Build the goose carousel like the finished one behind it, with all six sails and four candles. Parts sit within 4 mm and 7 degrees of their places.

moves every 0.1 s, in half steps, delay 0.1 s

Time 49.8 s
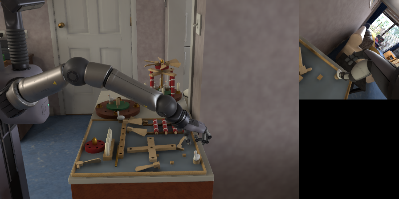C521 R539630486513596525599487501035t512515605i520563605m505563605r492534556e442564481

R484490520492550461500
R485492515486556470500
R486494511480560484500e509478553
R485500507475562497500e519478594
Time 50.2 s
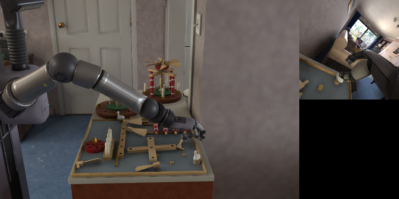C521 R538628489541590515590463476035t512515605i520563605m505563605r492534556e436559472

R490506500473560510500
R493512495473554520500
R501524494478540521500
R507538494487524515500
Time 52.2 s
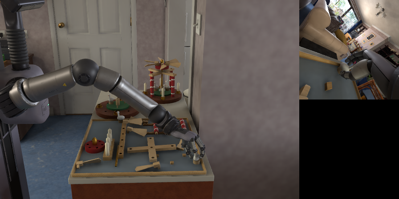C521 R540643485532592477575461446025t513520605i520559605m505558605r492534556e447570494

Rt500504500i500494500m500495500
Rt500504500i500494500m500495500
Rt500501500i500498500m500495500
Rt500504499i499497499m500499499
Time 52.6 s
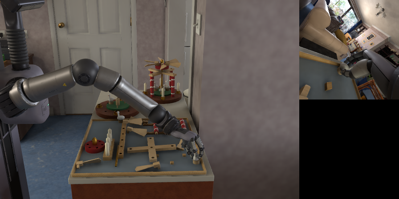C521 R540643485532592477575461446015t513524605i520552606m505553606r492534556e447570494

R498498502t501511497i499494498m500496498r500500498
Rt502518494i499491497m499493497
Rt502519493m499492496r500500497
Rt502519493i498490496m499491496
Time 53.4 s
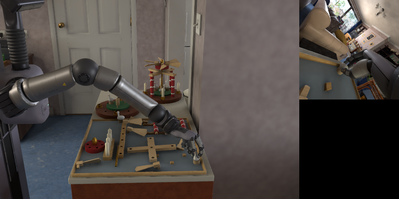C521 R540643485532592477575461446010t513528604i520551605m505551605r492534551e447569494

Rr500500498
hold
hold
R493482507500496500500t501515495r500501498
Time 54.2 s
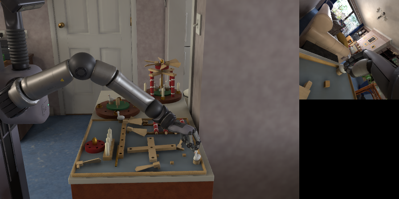C521 R537638490534592480579460454000t513538601i518544603m505545602r492535547e445564494

R418472611502438502500t500494504i501502502m500502503r500499508
R441482579502454502500t500496503i501499501m500499502
R468490543t500499502i501497501m500498501
Rt500503500
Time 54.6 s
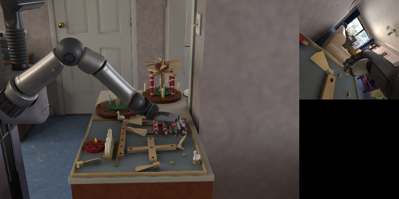C521 R525633506538592492590461480000t513534604i520545605m505545605r492534554e437552492

Rt501507497i499496498m500497498
Rt501514495i498493497m500494497r500500497
Rt501514494m500494497
Rt501504498i500501499m500501499r500500499
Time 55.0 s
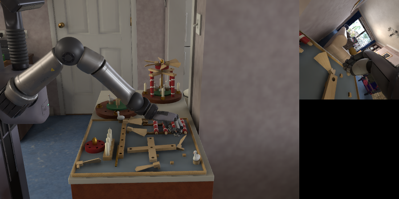C521 R525633507538592493590461482000t513538603i520543605m505543604r492534554e436551491

Rt500488501i501511500m500512501r500500502
Rt500480501i501516500m501517501r500500503
Ri500515500m500515501
hold
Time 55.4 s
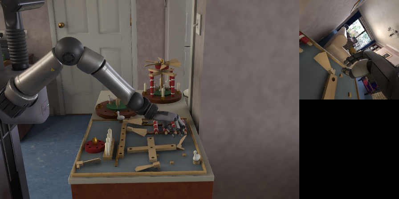C521 R525633507538592493590461482017t513525604i521555605m506556605r492534555e436551491

hold
hold
R498496500498502500500t500497500i500502500m500503500
R501488496496508503500
R509480486493520506500m500502500
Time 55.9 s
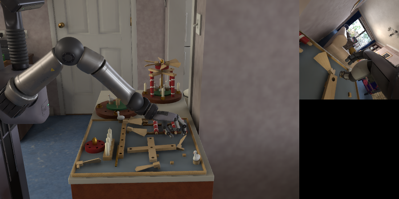C521 R525633507538592493590461481031t513518604i520561605m505561605r492534556e436551491

R527480472487536509500
R541484461484550511500e522528569
R554490454480558514500
R556494452481560518500
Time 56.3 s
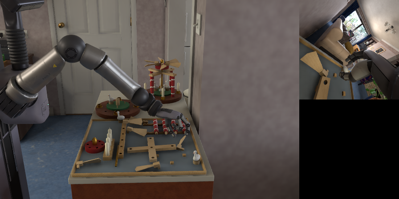C521 R528631502532593481587463468034t513516604i520563605m505563605r492534556e437552501

R553502448484560520500
R545510452488554519500
R530524459493538514500
R518532468495520507500
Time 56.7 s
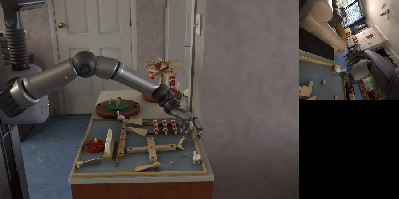C521 R537631493512592464575468443034t513516604i520563605m505563605r492534556e446568504

R506524480
hold
R500500498
hold
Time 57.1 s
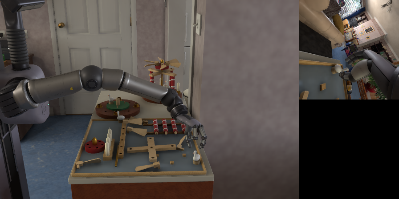C521 R540635488505592461571469437034t513516604i520563605m505563605r492534556e450578504

hold
hold
R498500500
R499514496
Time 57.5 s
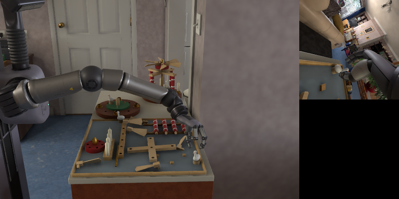C521 R540635488506592461571469437034t513516604i520563605m505563605r492534556e450578504

R500530490
R503540483
R503540483
R502528487
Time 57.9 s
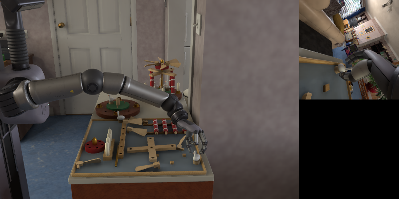C521 R540641486506592461571469437034t513516604i520563605m505563605r492534556e450581504

hold
hold
hold
Rt500504500i500497500m500496500
Ri500496500m500495500
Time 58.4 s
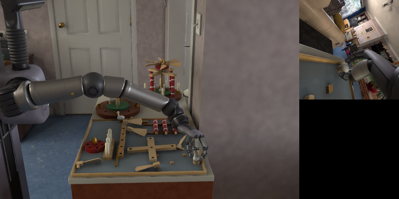C521 R541643485506592461571469437034t513516604i520562605m505563605r492534556e451584503

Rt500504500i500496500m500495500
Rt500503500i500496500m500495500
Rt500503500i500496500m500495500
Rt500503500i500496500m500495500
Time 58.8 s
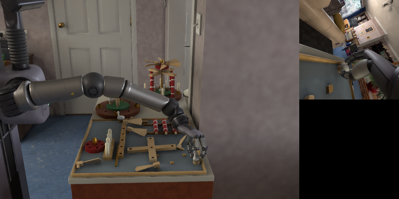C521 R541643485506592461571469437023t513521604i520557605m505557605r492534556e451584503

Rt500503500i500496500m500495500
Rt500503500i500496500m500495500
Rt500503500i500496500m500495500
Rt499499500i500496500m500500499
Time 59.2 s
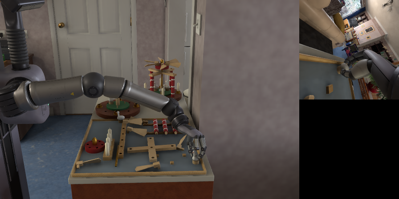C521 R541643485506592461571469437016t513523604i520552605m505552606r492534556e451584503

Ri500496500m500501499
Rt500507498i499498499m500496498r500500499
Rt501515496i499496498m499492498r500500497
Rt502515496
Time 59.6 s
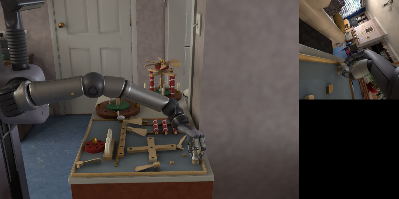C521 R541643485506592461571469437014t512524604i520550605m505551605r492534555e451584503

Rt502513497
Ri499495498m500493497r500500498
R498500500r500500498
Rt501513496i499494498r500500498
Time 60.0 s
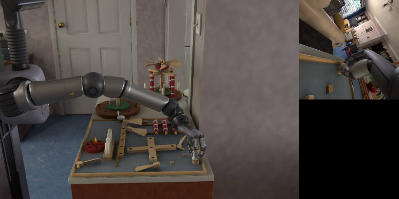C521 R541643485506592461571469437013t513525604i520551605m505550605r492534552e451584503

Rm500492497r500500498
Rr500500498
Rt501515495i498493498m500491496r500500498
Rt501516495r500501498
Rt501517494i498492497m499490495
Rr500501499
R496496503r500501499
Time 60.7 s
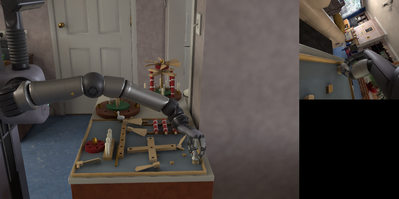C521 R541643485506592461571469437012t513525604i519551605m505550605r492535548e451584503

R494480509500496500500
R486460521500488500500
R465452550500470498500
R442456577500454498500
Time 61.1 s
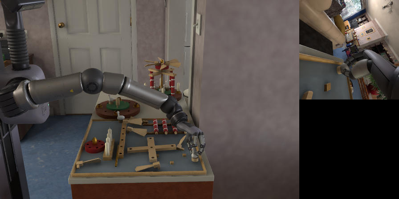C521 R540640487507592461574469440012t513525604i519551605m505550605r492536547e450580503

R424468599502440500500e439370529
R416474611502434502500e432384536
R411480614500430502500e430402535
R409484616500428502500
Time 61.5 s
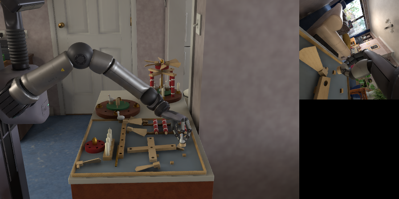C521 R528634504521592467589468469012t513526604i519551605m505550605r492536547e441559507

R407488617500428502500
R409490616500428502500
R412492618500428502500e468460455
R414494618500426502500
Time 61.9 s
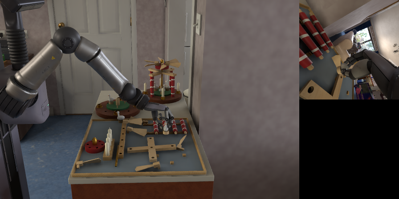C521 R513632523533592478594468508012t513526604i519551605m505550605r492536547e430546509

R414494620502426502500
R416492619502426502500t500516494i499493498
R416494619502426500500
R418494619502426500500
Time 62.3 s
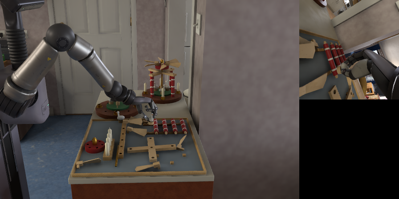C521 R498631544538592494583469547012t513525604i519551605m505550605r492536547e428542500

R418494619502426500500
R418492619502426500500
R420492618500426500500
R420492618500426500500
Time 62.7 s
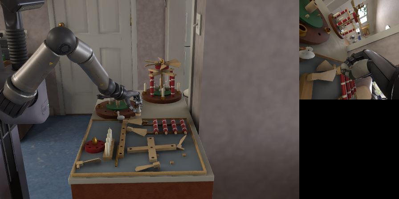C521 R484630564537592511555469578012t513525604i519551605m505550605r492536547e430544495

R422490618502426500500
R422488618502428502500
R424488618502428502500
R427490615502430502500
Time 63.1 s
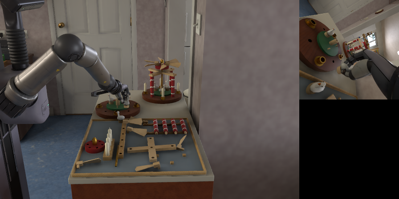C521 R469629584528593525517470594012t513525604i519551605m505550605r492536547e435550495

R441508592502446500500
R463528561502464500500
R482532530502482500500
hold
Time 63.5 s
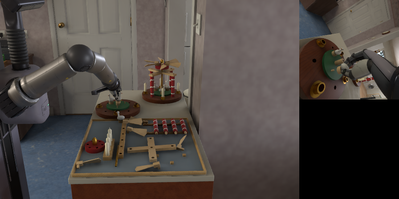C521 R459631599520593532488470595012t513525604i519551605m505550605r492536547e442559500

hold
hold
hold
hold
R500500500
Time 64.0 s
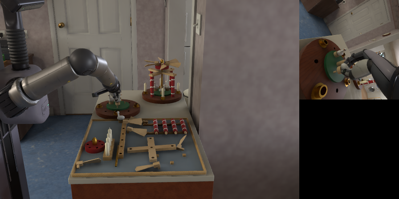C521 R459633600519592533486469594012t513525604i519551605m505550605r492536547e444563500

R500502498
hold
Rt499516495i500493498m499489495
hold
hold
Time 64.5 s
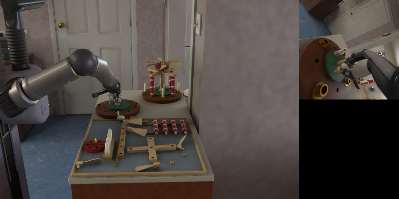C521 R459633600519592533486469594012t512525604i520550605m504550605r492536547e444563500

R500500500
R500504498498500502500
R501508496499500504500t501517494i499495498m501490495
R500510498
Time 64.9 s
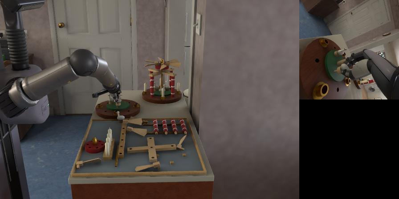C521 R459633599518593533486469594012t512525604i520549605m504549605r492536547e444563500

R500508500
R498508500
R498508500
R496510501500506500500
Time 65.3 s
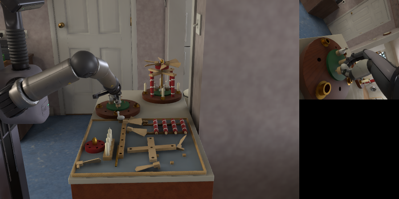C521 R459635599517593533487469594012t512525604i520549605m506550605r492536547e445564500

R496512501500510500500
R498498502500498500500
R500498502t503516495m499489494
hold
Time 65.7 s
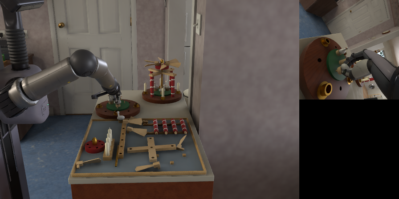C521 R459635599518593533488469594012t511525604i521550605m506550605r492536547e444564500

hold
hold
hold
R498492502500500498500
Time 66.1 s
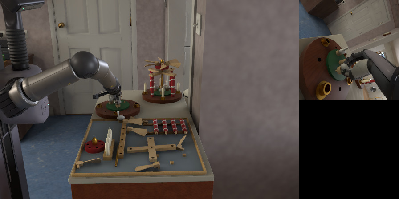C521 R459635599517593533487469594012t513525604i521550605m506549604r492536547e445565500

R497484505499500496500
R497484505
hold
hold
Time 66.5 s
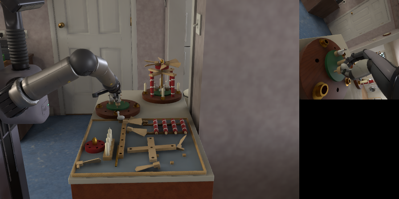C521 R459633600519593533486469594012t513525604i521550605m506549604r492536547e444563500

hold
R498498502500502500500
R498500502497506505500
R501502504492510510500
R501504504
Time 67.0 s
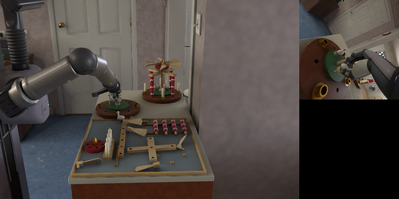C521 R459633600518593532488470595012t513525604i521550605m506549604r492536547e444562501

R500506502495506505500
R498508500
R498508500
R498510500
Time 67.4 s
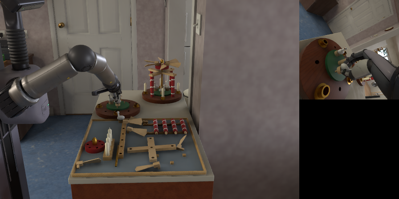C521 R459634600516595528493472596012t513525604i521550605m506549604r492536547e442560504

R498510500
R500512500
R500512500
R500498500
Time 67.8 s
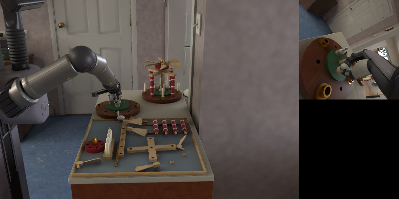C521 R459635600516594529493472596012t513525604i521550605m506549604r492536547e443561504

hold
hold
R498500502
hold
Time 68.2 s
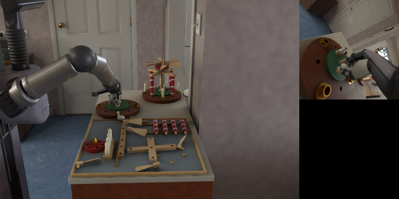C521 R459635600516595528493472596012t513525604i521550605m506549604r492536547e443561504

hold
R500498498502498500500
R499496496504498499500
R499498494506498501500
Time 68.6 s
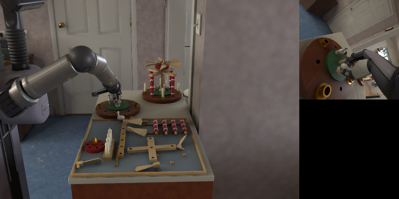C521 R459635600516594529492472596012t513525604i521550605m506549604r492536547e443561504

R499500494508498500500
hold
hold
hold
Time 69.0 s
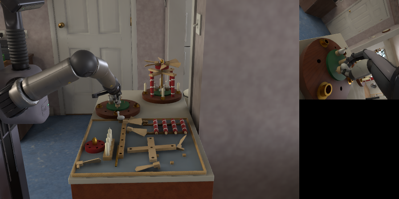C521 R459635599515593533491468594012t513525604i521550605m506549604r492536547e444564500

hold
hold
hold
R498500500498502498500
R498502502497504496500
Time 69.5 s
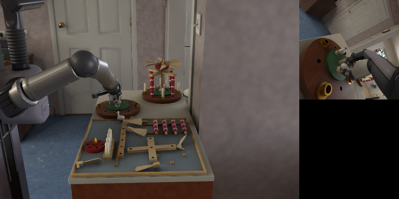C521 R459635599515593533491468594012t513525604i521550605m506549604r492536547e445564500

R498506502
R498508502497502496500
R498512500
R500500500500500500500
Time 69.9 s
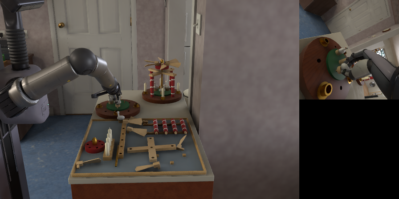C521 R459635599518593531492470595012t513525604i521550605m506549604r492536547e444562501

hold
hold
R498500502
Rt502517495i498494498m499490496
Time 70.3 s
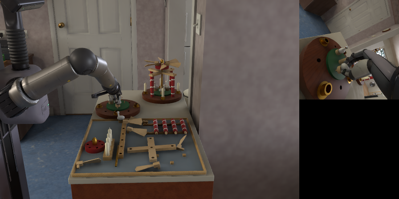C521 R460635599518593532492469595012t513525604i521550605m506549604r492536547e444562501

hold
hold
R498500502497498496500
R496500503497498495500
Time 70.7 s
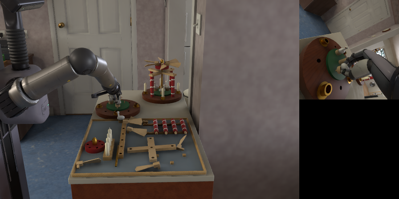C521 R459635599518593532492469595012t514525604i520550605m505549604r492536547e444562501

R496500503496498493500
hold
hold
hold
